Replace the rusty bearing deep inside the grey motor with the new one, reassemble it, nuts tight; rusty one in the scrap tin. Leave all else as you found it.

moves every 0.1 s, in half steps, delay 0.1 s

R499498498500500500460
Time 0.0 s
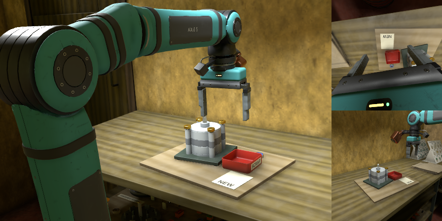C515 R535571502500600500416500554110

R499498511500526500460
R502496533500568500460
R507496566500606500460
R512496596500626500464
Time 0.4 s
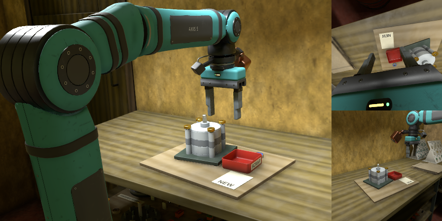C515 R536571506500600500434500575049

R514496620500632500500
R515494636500634500500
R514492641500634500500
R515492646500636500500
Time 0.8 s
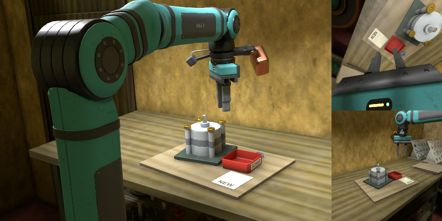C515 R538570527500600500502500600034

R517494647502638499500
R517494650502640499500
R517494647500642500500
R516494640500642500500
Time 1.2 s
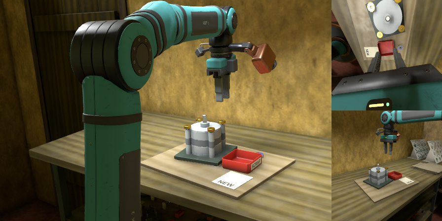C515 R541569550500600500571500571034

R514496620500640500500
R509496593500640500500
R507496563503620500500
R505496536501580502500
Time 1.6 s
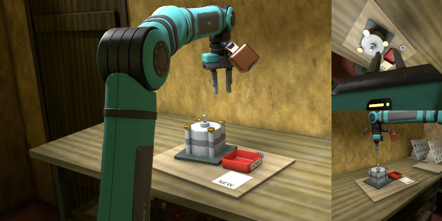C515 R543569568500600500600500503034

R502496517
hold
R500498503500504500500
hold
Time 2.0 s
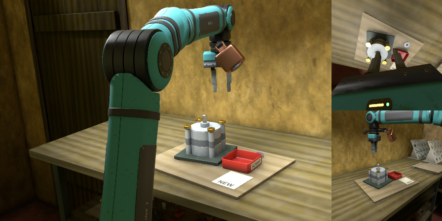C515 R543569570500600500599500485034

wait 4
R499496496
R500494494
hold
hold
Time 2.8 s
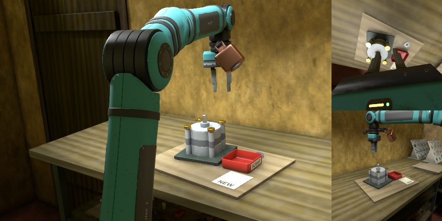C515 R543569570500600500599500485034

hold
R494498481500504500500
R488502465500508500500
R486530454500512500500
R486560451500514500500
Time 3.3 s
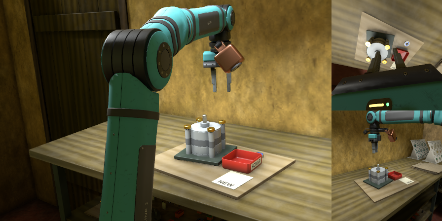C515 R543569568500600500599500484034

R491586463500514500500
R493592474500514500500
R497578487500512500500
R496560493500512500500
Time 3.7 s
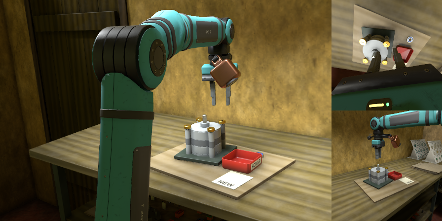C515 R541582562500600500597500475034

R499538496
R500520497
R500508497500502500500
hold
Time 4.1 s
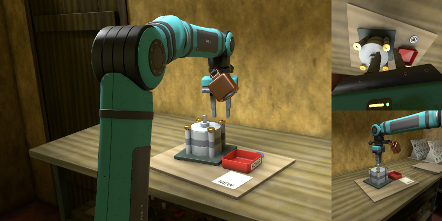C515 R541589561500600500596500471034

hold
R499498498
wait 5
R501500504
R504504510
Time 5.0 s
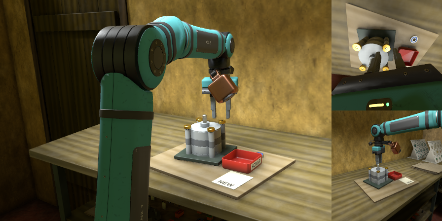C515 R541589561500600500596500471034

R504514510
R502522506
R501524502
R500520500
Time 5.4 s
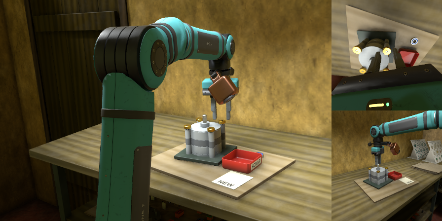C515 R541591563500600500596500471034

R500512500
R499506498
hold
hold
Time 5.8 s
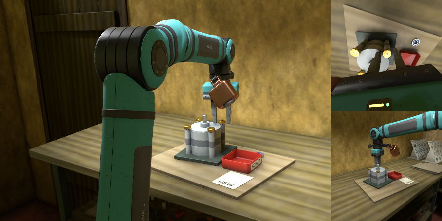C515 R541594563500600500596500471034

hold
R500498497500484500466
R500496497500464500500
R500496497500426500500
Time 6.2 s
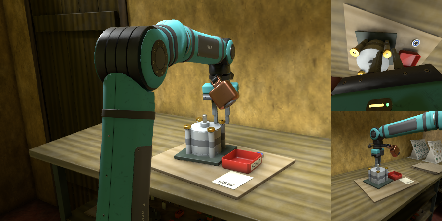C515 R542594563500600500597500474021

R499496498500392500500
R499496498500366500500
R499496498500354500500
R499496498501350502500
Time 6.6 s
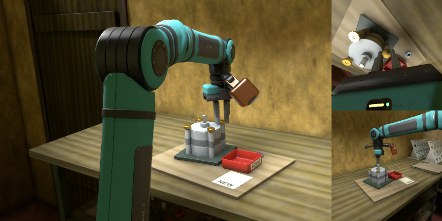C515 R542594563500600499591500541020

R499496498501348502500
R497496500501348502500
R496494498501348502500
R496494498501348502500
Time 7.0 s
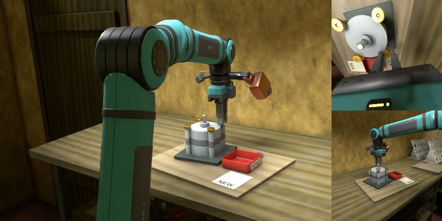C515 R542594563500600500531500595020

R496494498501348502500
R497494497501348502500
R497494497501348502500
R497494497501350502500
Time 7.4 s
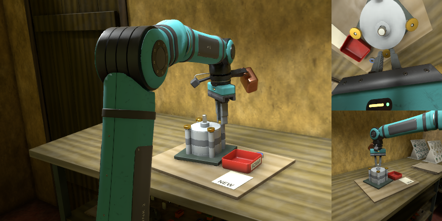C515 R542594563500600500450500586020

R496494495500350500500
R496494495500348500500
R496494495500348500500
R496494495498348501500
